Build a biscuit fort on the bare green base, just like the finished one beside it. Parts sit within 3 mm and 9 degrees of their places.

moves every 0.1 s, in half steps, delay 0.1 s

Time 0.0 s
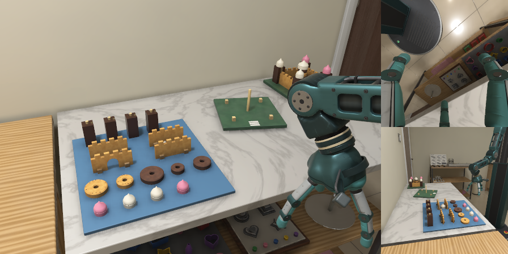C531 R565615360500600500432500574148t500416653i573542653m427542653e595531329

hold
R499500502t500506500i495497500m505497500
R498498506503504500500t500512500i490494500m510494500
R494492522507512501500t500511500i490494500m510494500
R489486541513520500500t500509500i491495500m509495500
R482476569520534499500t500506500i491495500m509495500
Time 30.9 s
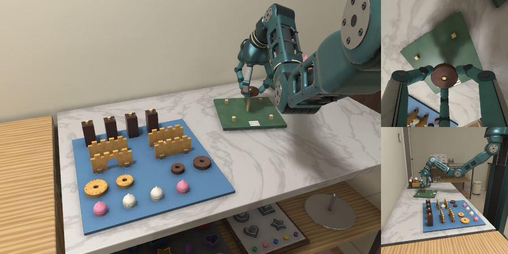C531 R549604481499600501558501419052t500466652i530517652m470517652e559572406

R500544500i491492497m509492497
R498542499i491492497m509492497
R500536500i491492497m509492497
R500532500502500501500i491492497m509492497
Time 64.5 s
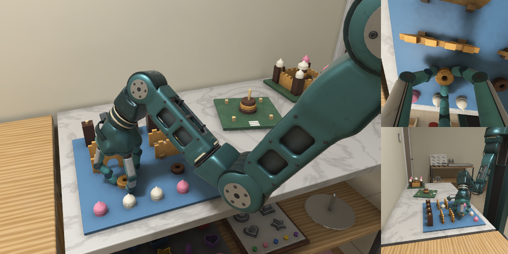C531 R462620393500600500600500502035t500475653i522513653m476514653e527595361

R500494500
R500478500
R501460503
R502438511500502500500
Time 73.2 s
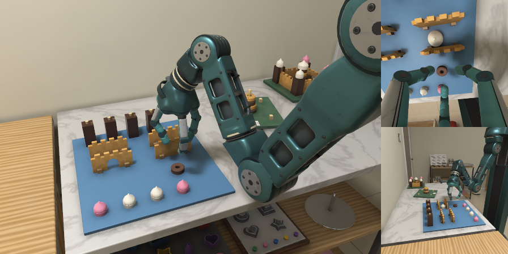C531 R493607408499600500596501473048t500468652i528516653m472516652e538596368

R498524482500496500500
R499508494
hold
hold
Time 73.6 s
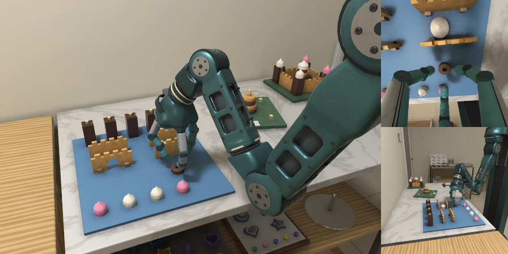C531 R493611405499600500597501476048t500468652i528516653m472516652e540599362

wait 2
R501506503t500501500i498499499m501499500
R501512503498500499500t500504499i493496498m505497499
R500520500t500502500i498499500m502499500
R500526500t500502500i498499500m502499500
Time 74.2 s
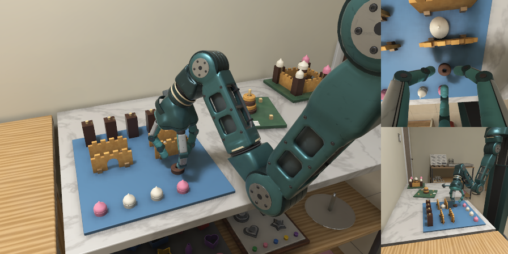C531 R493614405500600499597500476041t500471652i524514652m475514652e541599362

R500528500t500505499i495497498m506497498
R500526500t500500501i501500500m500500501
R500520500t500499501m499501501
R500516500
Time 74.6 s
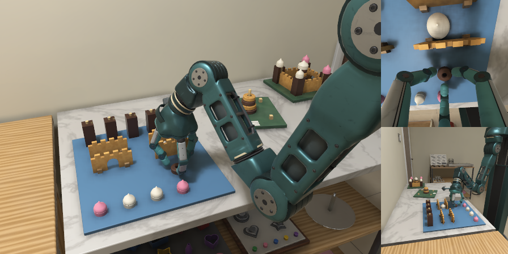C531 R493619405500600499597500476039t500472653i524514652m476514652e543600359

R500512500t500499500
R500508500
hold
hold
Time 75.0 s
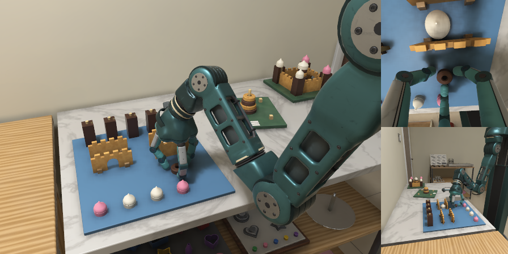C531 R493621405500600500597500476041t500471653i525515652m475514653e544600358

hold
Rt500505500i497498501m505497500
hold
Rt500505500i496498500m505497500
Rt500505500i495497500m505497500
Rt500505500i495497500m505497500
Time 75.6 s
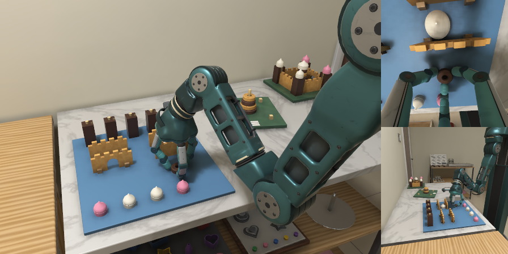C531 R493621405500600500597500476031t500476653i522513653m480511653e544600358

Rt500502499i498499499m502499499
R500502500t500505498i494496497m506496497
Rt500508496i490494494m511494494
R500498500t500509496i488493494m512493494
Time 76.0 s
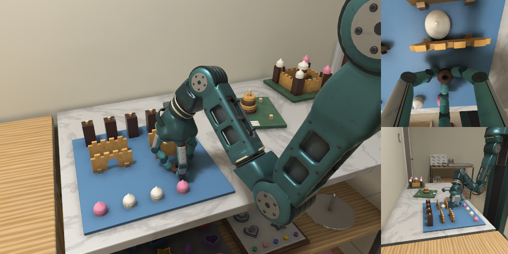C531 R493621405500600500597500476029t500478653i521512652m481511653e544600358

R500494500i489494495
R500480500
R501462503
R502442511500502500500
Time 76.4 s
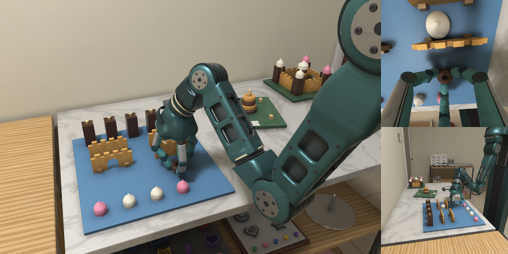C531 R493617405500600500597500476028t500478652i520512652m482511652e542600360

R504426522500506500500
R508422542500510500500
R514428563500516500500
R522444584498520499500
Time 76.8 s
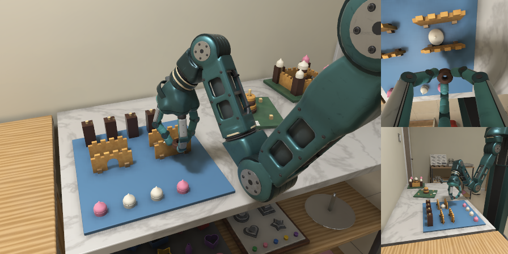C531 R494602413500600500595500469028t500478652i520512652m482511652e536594372

R531464599500524500500
R541484606500526500500
R550494610500528500500
R559498609501528498500
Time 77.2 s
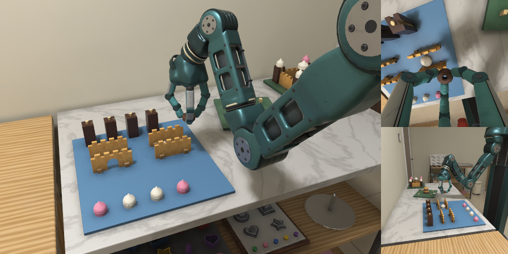C531 R501597431500600499589500455028t500478652i520512652m482511652e536589382

R565500606503526499500
R574500604503526499500
R581500605503526499500
R589500600503528499500
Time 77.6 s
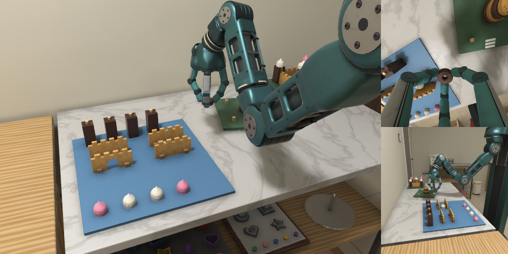C531 R517597456500600499578499437028t500478652i520512652m482511652e544581395

R597500596502528501500
R601500589500526500500
R601500582501524498500
R590500567503520499500
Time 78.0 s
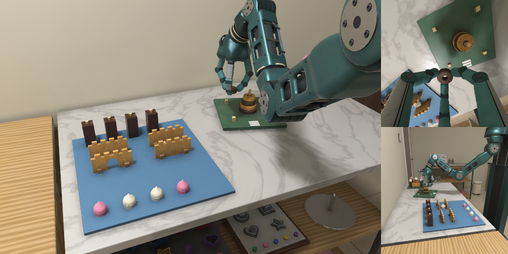C531 R537597474500600498565499424028t500478652i520512652m482511652e554573405

R571500549503516499500
R547500530501510498500
R526502515501506498500
R511500505
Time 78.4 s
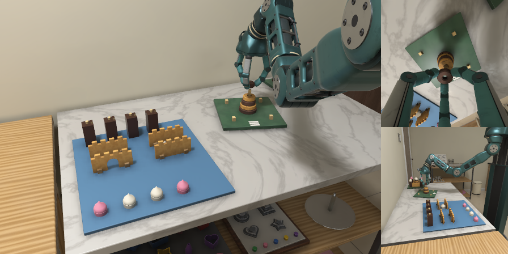C531 R548597481500600499558499419028t500478652i520512652m482511652e558569408

R502502501
R500500500
hold
hold
hold
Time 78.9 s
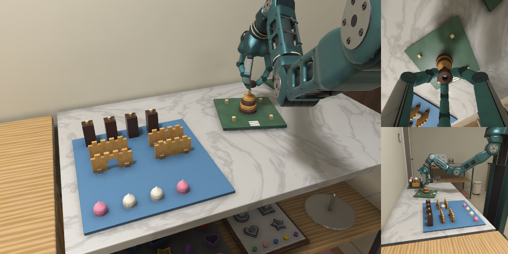C531 R549597482500600500558500418028t500478652i520512652m482511652e559568408

R498502499
R498504496
R498510496
R498514499
R498516499502500501500
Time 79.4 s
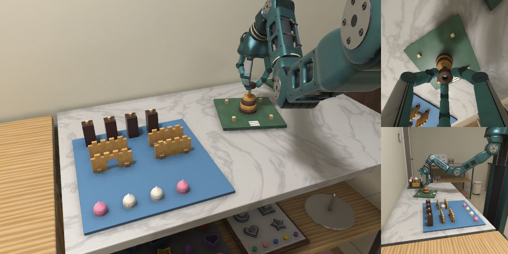C531 R548599481500600500558500418028t500478652i520512652m482511652e559569407

R498518499
R500520500
R500520500
R500518500
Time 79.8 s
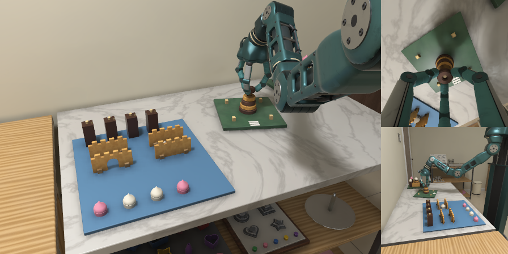C531 R548603481499600500558501418028t500478652i520512652m482511652e559571406

R500514500
R500510500
R500508500
hold
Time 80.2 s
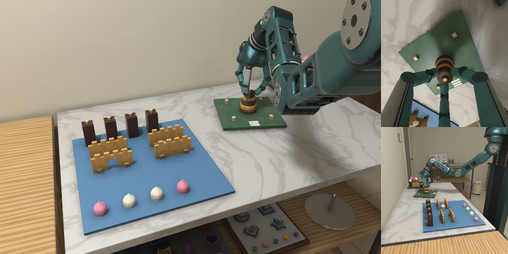C531 R548606481499600500558501418028t500478652i520512652m482511652e559572405

hold
Rt500506497i492496497m508495496
Rt500502499i497499499m503498499
Rt500499500i501500500m499500500
Rt500499500i501501500m499501500
Rt500498500i501501500m498501500
Rt500498500i502501500m498501500
Rt500494500i505503500m494503500
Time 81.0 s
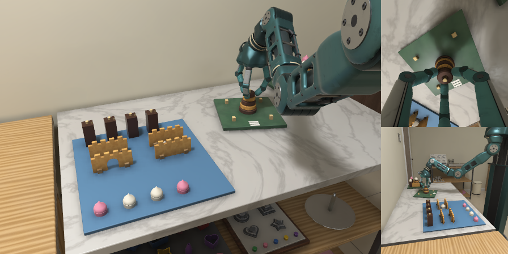C531 R548606481499600500558501418033t500475652i523513652m479512652e559572405

Rt500494500m494503500
Ri503502500
hold
hold
hold
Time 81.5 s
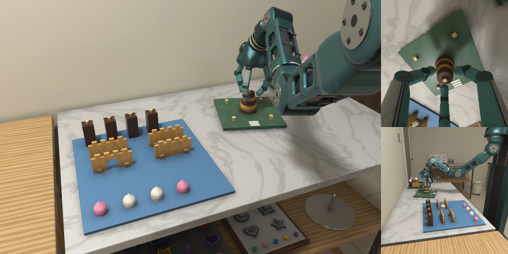C531 R548606481499600500558501418045t500469652i527515652m474515653e559572405

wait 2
R500498500
R500492500
R500484500
R500470500
R497460501
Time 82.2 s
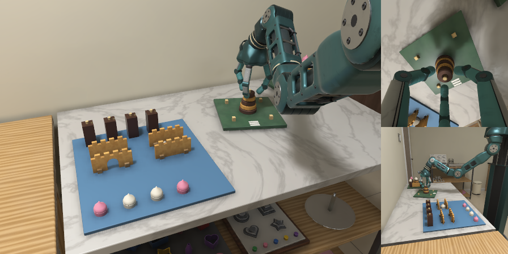C531 R548603481499600500558501418045t500469652i527515652m474515653e559571406

R486464500500498500500
R468476500498494499500
R442488499498488499500
R419496497500482500500
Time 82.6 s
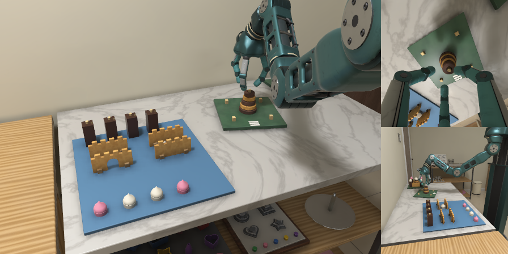C531 R544597481500600500560500420045t500469652i527515652m474515653e557569408

R395502490500478500500
R381500486500476500500
R373498480500474500500
R372500474500472500500
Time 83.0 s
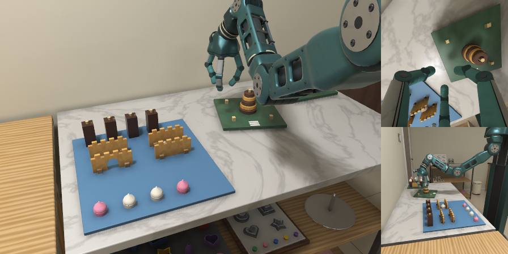C531 R523597479500600500572500430045t500469652i527515652m474515653e548567408

R371500469499472502500
R372500463499474502500
R374498457502474501500
R378500452502474501500
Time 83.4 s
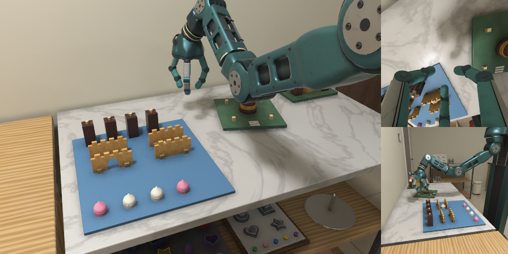C531 R493597471500600500585500447045t500469652i527515652m474515653e531564406

R381500444500472500500
R382500438499472502500
R381498432499474502500
R386500429500474500500
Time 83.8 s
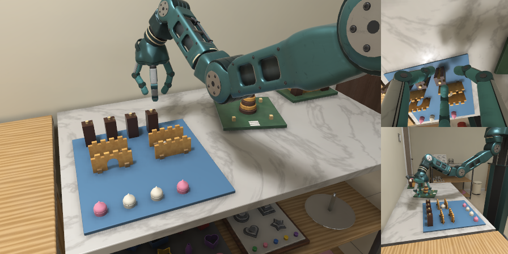C531 R469597459500600499594500465045t500469652i527515652m474515653e519561401

R395500427500474500500
R406500428500476500500
R426500439501482503500
R445502452499486502500
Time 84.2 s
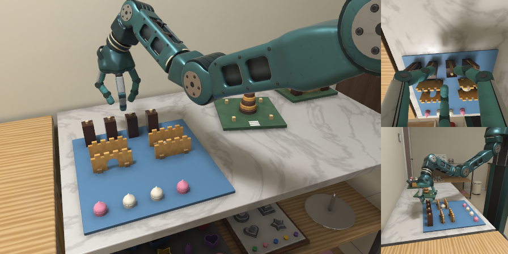C531 R449597445500600500598500481045t500469652i527515652m474515653e508559395

R469508471500492500500
R485510487500496500500
R495510497
hold
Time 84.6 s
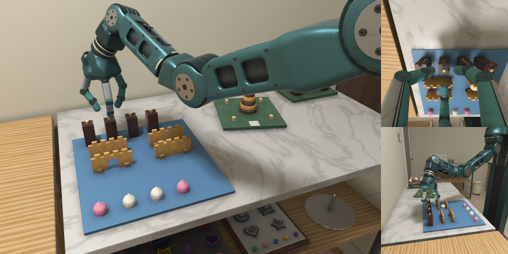C531 R445599441500600500599500485045t500469652i527515652m474515653e506559393

hold
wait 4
R502500501
hold
hold
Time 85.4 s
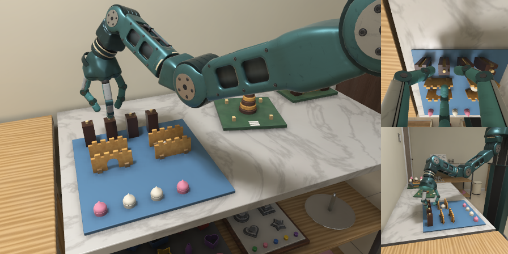C531 R445599441500600500599500485045t500469652i527515652m474515653e506559393

hold
R500504500
R500510500
R500520500502500501500
R499528502
R500532500
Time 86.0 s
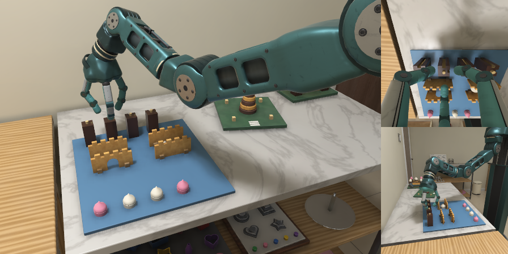C531 R445602441500600500599500485045t500469652i527515652m474515653e507560392

R500528500
R500524500
R500518500
R500514500
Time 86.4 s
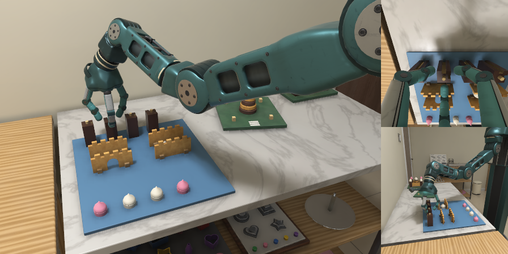C531 R445607441500600500599500485045t500469652i527515652m474515653e508562392

R500508500
R500504500
hold
hold
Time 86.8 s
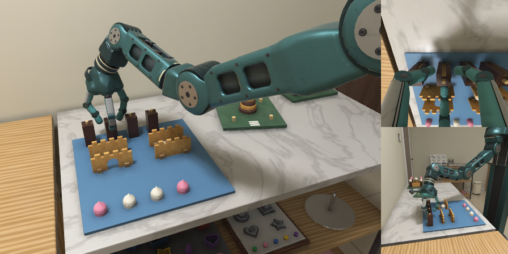C531 R445609441500600500599500485045t500469652i527515652m474515653e508562392

Rt500505500i496498500m504497500
hold
Ri496498500m504497500
Rt500505500i496498500m505497500
Ri496498500
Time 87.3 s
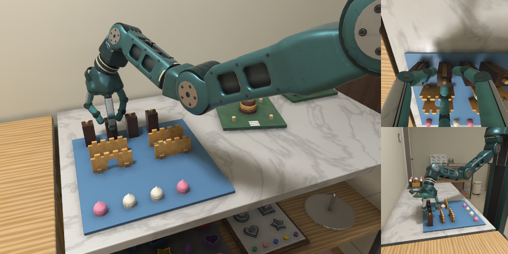C531 R445609441500600500599500485036t500474652i523514652m477513653e508562392

Rt500499500i499500500m505497500
Rt500502499i497498499m503498499
Rt500506497i492496496m507496496
Rt500511496i489493495m509495495
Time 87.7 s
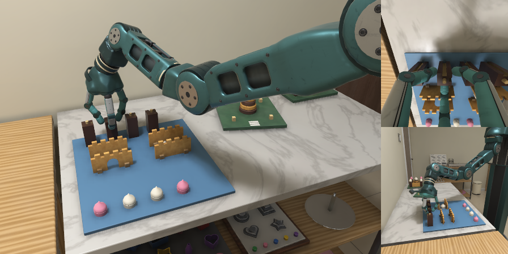C531 R445609441500600500599500485032t500475653i522513653m481511653e508562392

Ri489493495
R500498500
R500492500
R500476500
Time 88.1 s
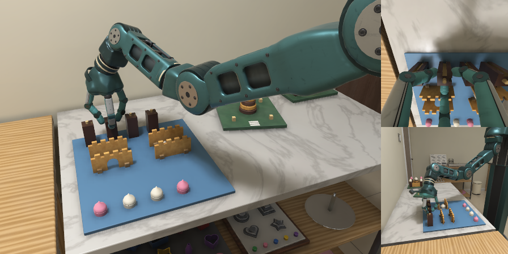C531 R445609441500600500599500485029t500476652i521512652m482510652e508562392

R500456500500498500500i490493496
R502436504500494500500
R506418509500488500500i490493496
R513416516500476500500i490493495
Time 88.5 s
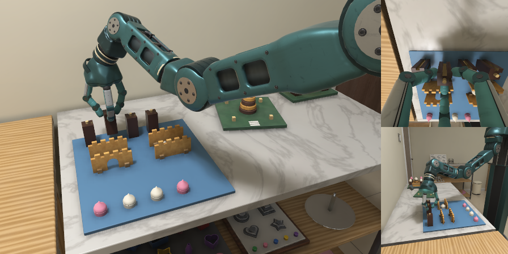C531 R445599442500600500599500487029t500476652i521512652m482510652e507558394

R520428524498462499500i490493495
R527450531498450499500i490492495
R534472538500440500500i490492496
R541490536500434500500i490492496
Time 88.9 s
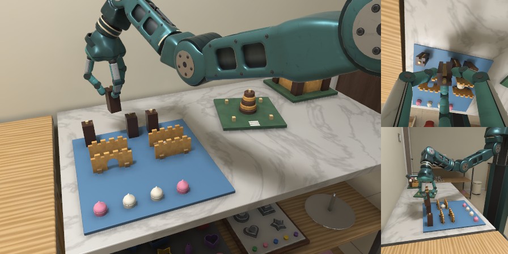C531 R449586447500600500599500516029t500476652i521512652m482510652e508545402

R547496527499432502500i491492496
R554498518499432502500i490492495
R563498507500428500500i490492495
R563498504503430502500i490492495
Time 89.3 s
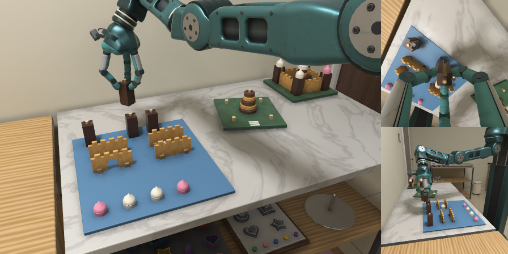C531 R459585452499600500580501560029t500476652i521512652m482510652e512531409

R550500515511436505500i491492495
R535502534520444509500i491491495
R521500551531448512500i491491495m507495497
R516500565538446512500i491491495m507495497
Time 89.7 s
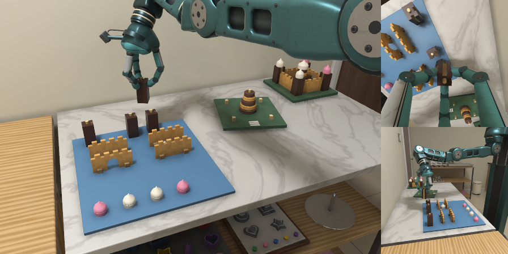C531 R469585457493599509547496588029t500476652i521512652m482510652e515531411

R519500571543442505500i491491495m507495497
R526500571544434499500i491491495m507495497
R534500570547424489500i491491495m507495497
R546500563544414479500i491491495m507495497
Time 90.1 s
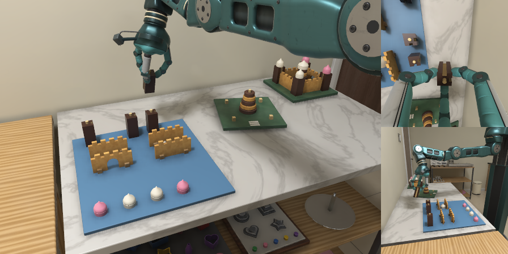C531 R473585472481593532507469595029t500476652i521512652m482510652e517528413

R555498555539406468500i491491495m507495497
R565498543527402461500i491491495m507495497
R574500527515404454500i491491495m506495497
R580498511503410451500i491491495m506495497
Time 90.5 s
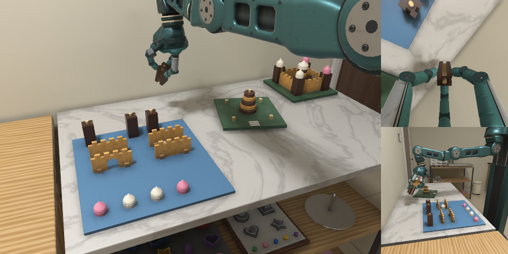C531 R485585483477589539442455568029t500476652i521512652m482510652e519527414

R580498497491418453500i491491495m506495497
R575498486482426456500i491490495m506495497
R572500480476436461500i491490495m506495497
R566500475470444470500i491490495m506495497
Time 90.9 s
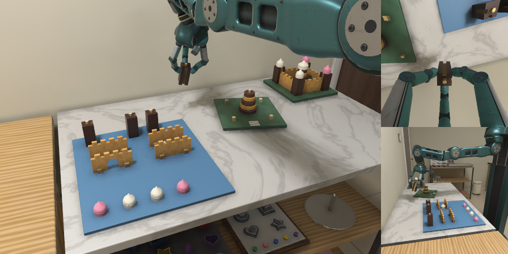C531 R501585482489597521405483525029t500476652i521512652m482510652e521529415

R561500474467450477500i491490495m506495497
R556498490473448483500i491490495m506495497
R547500520487440491500i491490495m506495497
R539500549497430498500i491490495m506495497
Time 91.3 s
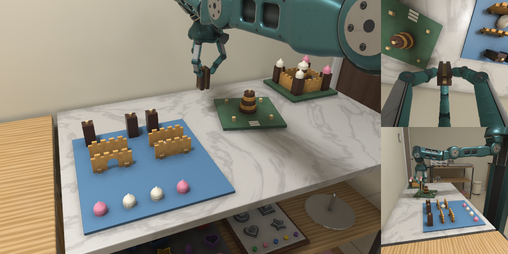C531 R514585478500600500401500489029t500476652i521512652m482510652e524530416

R536502561500428500500i491490495m505496497
R536500561500428500500i491490495m505496497
R541504553500428500500i491490495m505496498
R544514542502430501500i491490495m505496498
